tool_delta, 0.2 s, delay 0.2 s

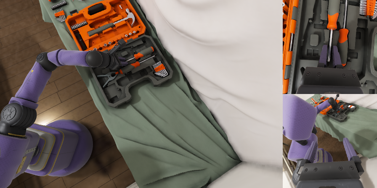R -348 467 -197, 27 38 89, 95 1 -30, 68. L -63 739 368, 58 75 32, 48 0 -88, 14. Camera 772, 3 96 27, 100 -3 0

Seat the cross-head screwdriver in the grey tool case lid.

R500500500500500500500 L516500489500502500500
